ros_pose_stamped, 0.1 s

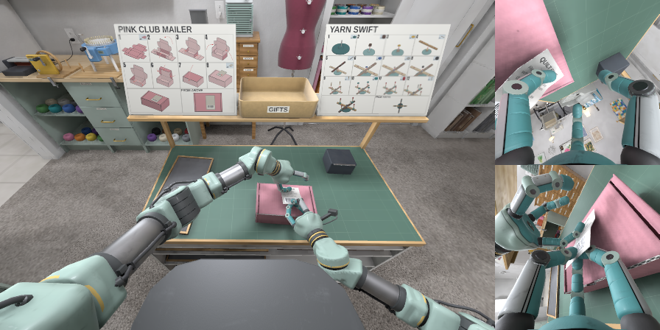R 480 -173 105, 93 24 -28, -29 2 -96, 0, tips 0 -8 143, 5 3 143, -5 3 143. L 587 -195 120, 26 -66 -71, 96 24 12, 74, tips 0 45 147, 39 -23 146, -39 -23 147. Base. Head 0 46. Camera 106 -2 705, 69 0 -72, 0 -100 0
right_pose: {position: {x: 0.4802, y: -0.1729, z: 0.1052}, orientation: {x: -0.611, y: 0.516, z: -0.345, w: 0.491}}
right_gripper: {position: 0.0000}
right_thumb: {thumb_x: 0.0000, thumb_y: -0.0079, thumb_z: 0.1435}
right_index: {index_x: 0.0049, index_y: 0.0026, index_z: 0.1430}
right_middle: {middle_x: -0.0049, middle_y: 0.0026, middle_z: 0.1428}
left_pose: {position: {x: 0.5868, y: -0.1948, z: 0.1196}, orientation: {x: 0.587, y: 0.714, z: -0.187, w: 0.332}}
left_gripper: {position: 0.0736}
left_thumb: {thumb_x: 0.0000, thumb_y: 0.0448, thumb_z: 0.1467}
left_index: {index_x: 0.0388, index_y: -0.0226, index_z: 0.1464}
left_middle: {middle_x: -0.0387, middle_y: -0.0225, middle_z: 0.1467}
base: {forward: 0.0000, left: 0.0000, turn_left: 0.000}
head: {pan: 0.001, tilt: 0.803}

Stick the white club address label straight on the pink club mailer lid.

right_pose: {position: {x: 0.4803, y: -0.1734, z: 0.1052}, orientation: {x: -0.611, y: 0.516, z: -0.345, w: 0.492}}
right_gripper: {position: 0.0299}
right_thumb: {thumb_x: 0.0000, thumb_y: 0.0147, thumb_z: 0.1276}
right_index: {index_x: -0.0239, index_y: -0.0142, index_z: 0.1151}
right_middle: {middle_x: 0.0230, middle_y: -0.0132, middle_z: 0.1159}
left_pose: {position: {x: 0.5870, y: -0.1957, z: 0.1139}, orientation: {x: 0.586, y: 0.715, z: -0.187, w: 0.332}}
left_gripper: {position: 0.0742}
left_thumb: {thumb_x: 0.0000, thumb_y: 0.0448, thumb_z: 0.1469}
left_index: {index_x: 0.0395, index_y: -0.0223, index_z: 0.1467}
left_middle: {middle_x: -0.0392, middle_y: -0.0226, middle_z: 0.1466}
